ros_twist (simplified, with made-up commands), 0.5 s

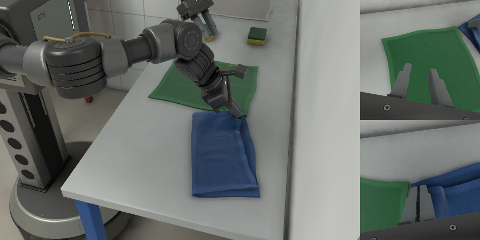R 720 -108 871, 54 24 -81, 25 -96 -12, 2. L 585 143 968, 61 -28 -74, -45 -89 -3, 30. Camera 772 -848 1446, -21 74 -64, 96 28 0

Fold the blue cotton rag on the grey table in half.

right_twist: {linear: {x: 0.009, y: -0.005, z: 0.011}, angular: {x: -0.05, y: -0.02, z: 0.00}}
right_gripper: {position: 0.000}
left_twist: {linear: {x: 0.000, y: 0.000, z: 0.000}, angular: {x: 0.00, y: 0.00, z: 0.00}}
left_gripper: {position: 0.030}
